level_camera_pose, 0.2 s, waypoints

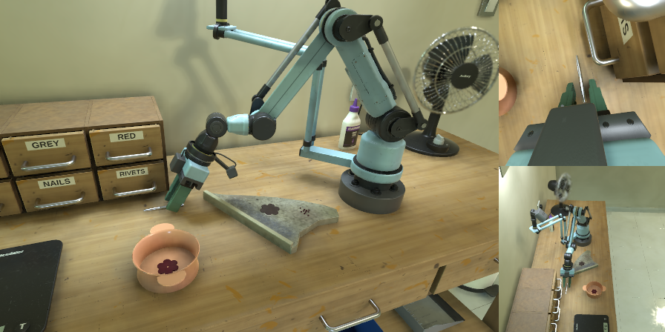R -165 438 627, -48 87 -15, -30 0 95, 28. Camera 456, 2 47 88, 100 -4 0
R459609407452587485470500595028

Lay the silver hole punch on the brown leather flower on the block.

R459609407452587485470500595023
